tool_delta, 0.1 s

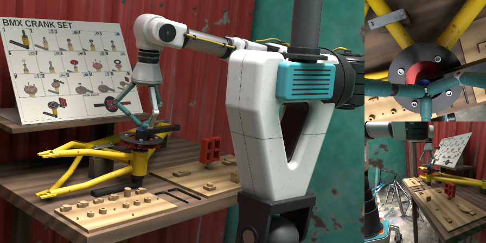R -72 380 1481, 0 100 0, 100 0 -4, 5, tips 0 -7 165, 9 4 167, -8 6 167. Base. Camera 531, 2 22 98, 99 -11 0

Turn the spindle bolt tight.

R500500500500501530513t500517488i474488481m524484481
